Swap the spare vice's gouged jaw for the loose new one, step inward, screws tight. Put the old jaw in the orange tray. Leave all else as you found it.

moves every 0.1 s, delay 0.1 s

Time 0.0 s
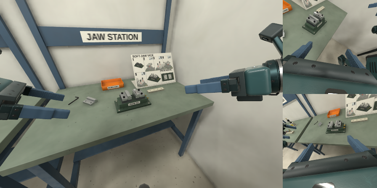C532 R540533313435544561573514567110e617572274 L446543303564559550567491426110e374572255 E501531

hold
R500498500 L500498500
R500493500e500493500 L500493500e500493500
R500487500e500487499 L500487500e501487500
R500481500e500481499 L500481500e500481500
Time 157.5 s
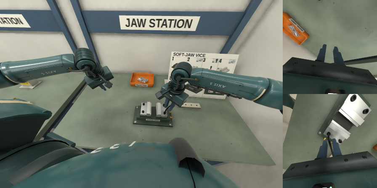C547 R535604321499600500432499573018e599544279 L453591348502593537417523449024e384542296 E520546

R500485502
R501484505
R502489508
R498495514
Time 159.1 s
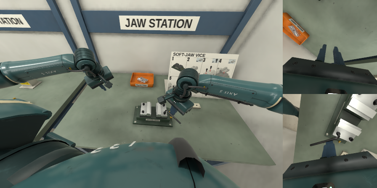C547 R537605311500600501448499585000e604544275 L453590348502593538417523449024e384542296 E520546

R458501504499510500500
R468500524499510500500
R483500538500510500500
R505500540501510501500
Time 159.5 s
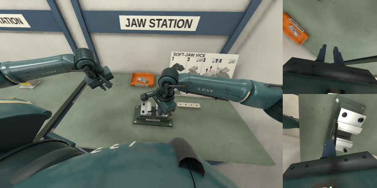C547 R522605317501600500464501593000e590546284 L453591348502593537417523449024e384542296 E520546

R524500534501510501500
R539500517501510500500
R543500497500510500500
R533500476500510500500
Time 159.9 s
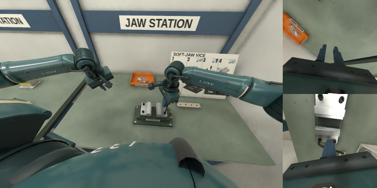C547 R533605326500600500476500597000e593546282 L453591348502593537417523449024e384542296 E520546

R518500462500511500500
R495500460500510500500
R476500466500510500500
R462501484499510500500
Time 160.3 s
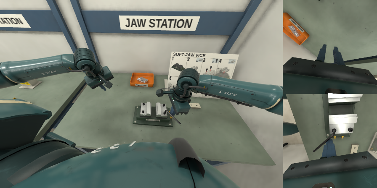C547 R536605310500600501494499600000e603546275 L453590348502593537417523449024e384542296 E520546

R458501502499510500500
R466500523499510500500
R481500537500510500500
R504500540500511500500
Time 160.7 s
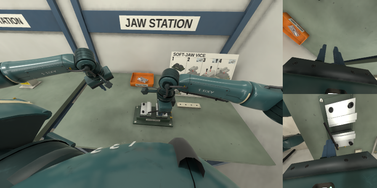C547 R522605315500600500507500600000e593547282 L453591348502593537417523449024e384542296 E520546

R524500534500510500500
R538500518501510500500
R542500499501510500500
R534500478501510500500
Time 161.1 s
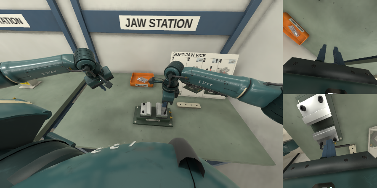C547 R535606325500600500525500597000e596547280 L453591348502593537417523449024e384542296 E520546

R519500463500510500500
R497501459500511500500
R477501465499510500500e499500501
R463501481499510500500e479500515
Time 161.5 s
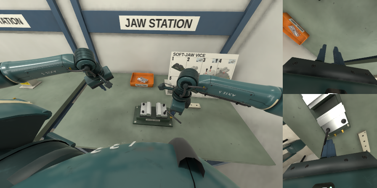C547 R537606311500600501538499593000e604547274 L453590348502593537417523449024e384542296 E520546

R458500501499510500500e469501521
R465500522500510500500
R480500536500510500500
R502500541500510500500
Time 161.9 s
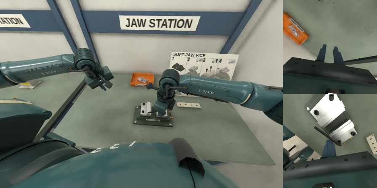C547 R522606317501600500553500585000e590547283 L453591348502593537417523449024e384542296 E520546

R522501536500510501500
R537500520501511501500
R543500500501511500500
R534500479501510500500
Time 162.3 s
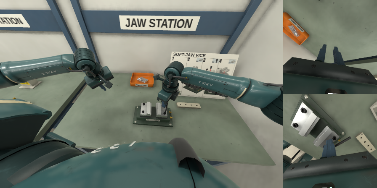C547 R533606326500600500565500576000e592547282 L453591348502593537417523449024e384542296 E520546

R521500464500510500500
R499501459499510500500
R479501463499510499500
R464501480499510499500
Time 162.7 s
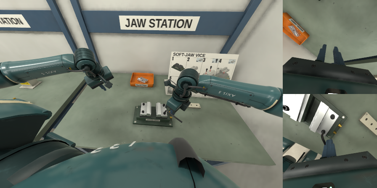C547 R536606310500600500577500564000e603548275 L453591348502593537417523449024e384542296 E520546

R457500500500510500500
R461500521500510500500
R471500535500510500500
R490500536500508501500
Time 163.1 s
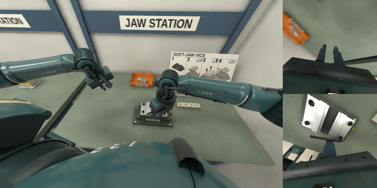C547 R520606316501600500586499552000e589549284 L453591348502593537417523449024e384542296 E520546

R506500532500506501500
R514500529500505500500
R516500527501505500500
R520500518501505500500
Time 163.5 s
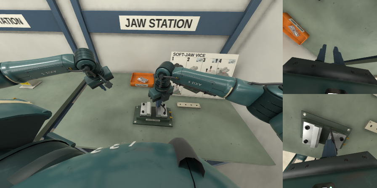C547 R524606329500600500590500544000e586548285 L453591348502593537417523449024e384542296 E520546

R526500509501505500500
R530500505500505500500
R531500502500505500500
R536500491500507500500
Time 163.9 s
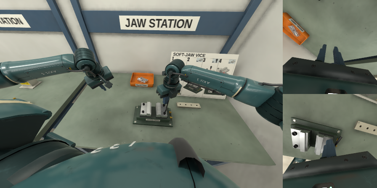C547 R536606332500600500593500537000e593548282 L453591348502593537417523449024e384542296 E520546

R538500477500509500500
R530500466500510500500
R518500461500510500500
R506501460499511499500
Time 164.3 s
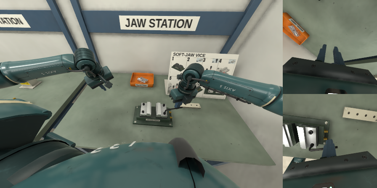C547 R548606322499600501597500525000e605548274 L453591348502593537417523449024e384542296 E520546

R498501462498510499500
R491501465498505499500
R488501469
R490502477
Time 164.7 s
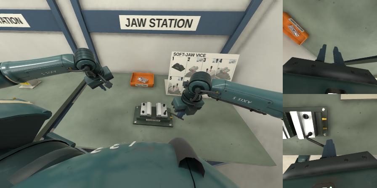C547 R546606309500600503599500513000e611549267 L453591348502593537417523449024e384542295 E520546

R495502485497499500500
hold
hold
R490502483496498500500
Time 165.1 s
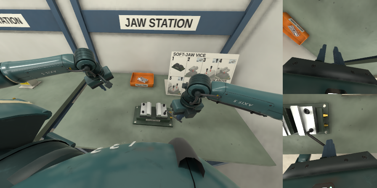C547 R545606307500600503599500512000e611549267 L453591348502593537417522449024e384542295 E520546

R483502477
R479502476e490501509
R479502479e491499509
R483502482
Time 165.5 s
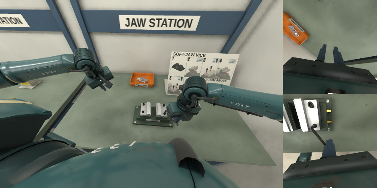C547 R540606303501600503599499512000e608548270 L453591348502593537417522449024e384542295 E520546

hold
hold
hold
R494501488
R497501490
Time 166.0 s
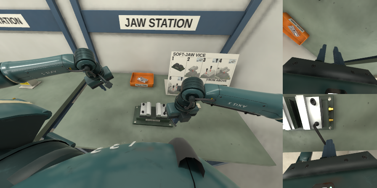C547 R539606302501600503599498512000e608548270 L453591348502593537417522449024e384542295 E520546

R502499493
R506497497
R506490502
R503485507500498501520
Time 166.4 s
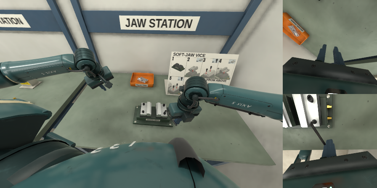C547 R542604302500600500599500514000e610548269 L453591348502593538417523449024e384542296 E520546

R496487510501495501500
R489492514502492500500
R482497517503490500500
R480499518503489501500
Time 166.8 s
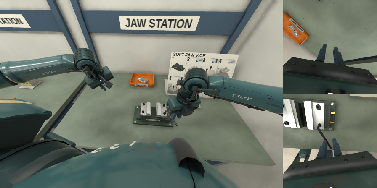C547 R538600308499600503597500524020e606546273 L453591348502593537417523449024e384542296 E520546

R484500514502491501500
R490500510502494500500
R495500505502496500500
R498500502
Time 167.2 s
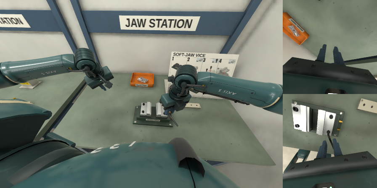C547 R533600312498600506594500534020e602546276 L453591348502593537417523449024e384542296 E520546

hold
hold
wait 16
R501502500500495500500
R502504501500491500500
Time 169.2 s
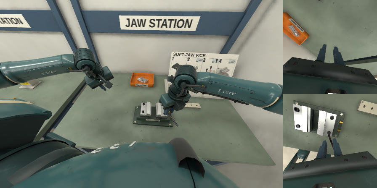C547 R533600312498600506594500535020e602546276 L453591348502593537417523449024e384542296 E520546

R502508501500490500500
R502510501500492500500
R501510500
R501507500500499500500
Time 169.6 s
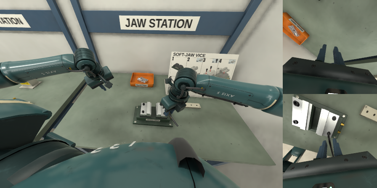C547 R534604313497600505588500547020e603547275 L453591348502593537417523449024e384542296 E520546

R500503500
hold
R500500500500500500480
hold
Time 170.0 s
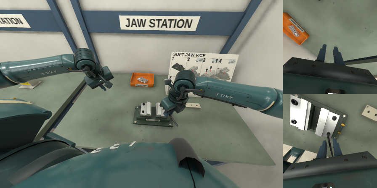C547 R534605312497600505588500547014e603548275 L453591348502593537417523449024e384542296 E520546

hold
hold
hold
hold
R500500500499500499500
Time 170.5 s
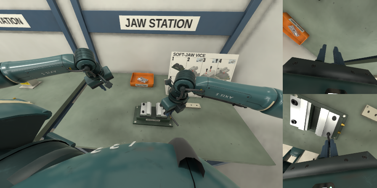C547 R534605313497600505588500547005e603548275 L453591348502593537417523449024e384542296 E520546

R499499501497502498500
R499498501496502497500
R499498501497502497500
R499497501
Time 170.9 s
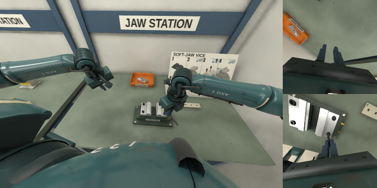C547 R533604313501600501589499545005e600547277 L453591348502593537417523449024e384542296 E520546

R500496500
R500496500
hold
hold
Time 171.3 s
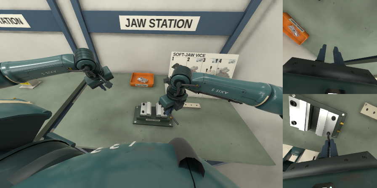C547 R533603313502600501589498545005e600547278 L453591348502593537417523449024e384542296 E520546

hold
R500499500
R500497501
R500494502499498500500
R500491503499495500500
R502489509500488500500
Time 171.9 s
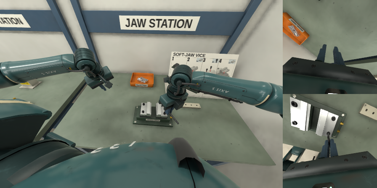C547 R533601313501600500588499547005e599545278 L453591348502593537417523449024e384542296 E520546

R504488515501481500500
R505490521500473500500
R505492525500468500500
R505494524501469500500
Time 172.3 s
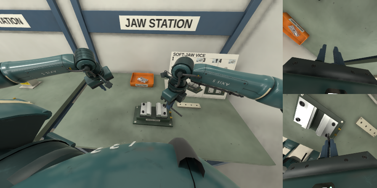C547 R535597319501600500573499568005e598543279 L453591348502593538417523449024e384542296 E520546

R505496520501474500500
R504499513501482500500
R502501507500490500500
R500501503500496500500
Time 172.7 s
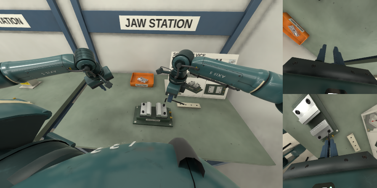C547 R536596328501600501542499591005e596542280 L453591348502593537417523449024e384542296 E520546

hold
R500500500
hold
hold
hold
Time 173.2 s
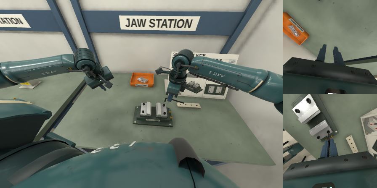C547 R537596329501600501539499592005e596542281 L453591348502593537417523449024e384542296 E520546

hold
R500503499
R500507499
R500511499
R501513500500501500500
R501511500
